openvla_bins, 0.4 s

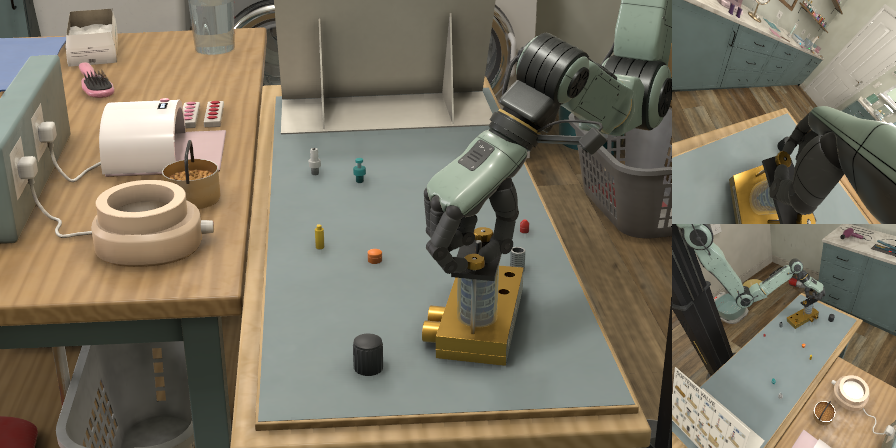R 167 53 1393, 2 89 45, -88 23 -41, 9, tips 22 36 129, 24 74 131, 8 54 84, -14 50 75. Base. Camera 808, -3 -90 -44

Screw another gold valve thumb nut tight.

128 128 128 128 128 128 31 120 124 129 134 133 129 128 128 128 128 128 128 128 128 128
